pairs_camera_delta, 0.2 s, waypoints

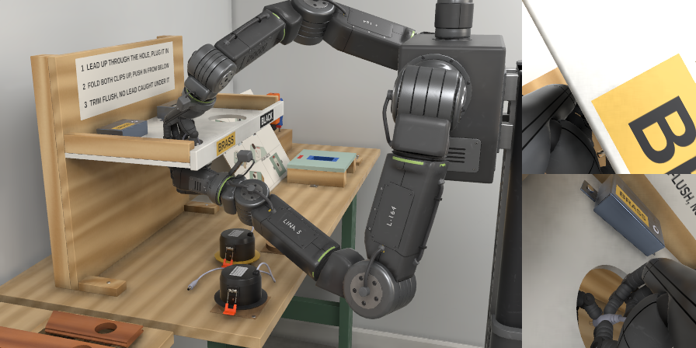R -158 -44 1294, 9 93 37, -78 -17 60, 1, tips 15 28 90, 16 48 92, 5 37 55, -8 34 50, -18 33 44. L -165 -41 1298, -35 -54 77, 93 -11 34, 1, tips 15 -28 90, 16 -46 92, 5 -38 53, -8 -36 48, -18 -35 43. Base. Camera 588, -1 -96 -28

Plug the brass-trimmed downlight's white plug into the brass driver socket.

R: position x=+1 y=+0 z=-1 rotation rx=+0.0 ry=-0.1 rz=+0.0 grip=-1 thumb thumb_x=+0 thumb_y=+6 thumb_z=-3 index index_x=+1 index_y=-8 index_z=-4 middle middle_x=+0 middle_y=+0 middle_z=-1 ring ring_x=+0 ring_y=+1 ring_z=-2 little little_x=+0 little_y=+1 little_z=-1 | L: position x=+0 y=+0 z=+1 grip=+1 thumb thumb_x=+0 thumb_y=+1 thumb_z=+0 index index_x=+0 index_y=-1 index_z=+0 middle middle_x=+0 middle_y=+0 middle_z=+0 ring ring_x=+0 ring_y=+0 ring_z=+0 little little_x=+0 little_y=+1 little_z=+0 | base forward=+0 left=+0 turn_left=+0.0
